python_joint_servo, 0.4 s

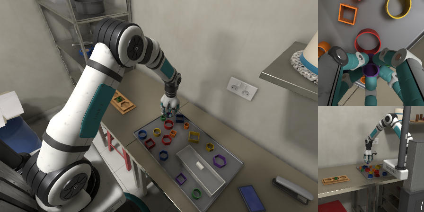R joints -15 41 95 0 43 -57, 611 151 924, 0 1 -100, 31 95 1, 21, tips 0 -19 146, 17 -5 146, 11 14 146, -11 15 146, -18 -6 146. Torso joints 737. Base. Camera 135 -281 1595, 49 54 -69, 76 -65 3
arm.servo_j([-0.270, 0.719, 1.664, 0.003, 0.751, -0.989])
arm.gripper.move(0.021)
arm.move_thumb(0.000, -0.019, 0.146)
arm.move_index(0.017, -0.005, 0.146)
arm.move_middle(0.011, 0.014, 0.146)
arm.move_ring(-0.011, 0.015, 0.146)
arm.move_little(-0.018, -0.006, 0.146)
torso.move(0.737)
base.move(0.000, 0.000, 0.000)

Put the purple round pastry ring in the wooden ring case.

arm.servo_j([-0.268, 0.718, 1.665, -0.002, 0.755, -0.987])
arm.gripper.move(0.006)
arm.move_thumb(0.000, -0.015, 0.144)
arm.move_index(0.010, -0.003, 0.143)
arm.move_middle(0.007, 0.009, 0.143)
arm.move_ring(-0.007, 0.010, 0.143)
arm.move_little(-0.012, -0.003, 0.143)
base.move(-0.004, 0.080, 0.000)
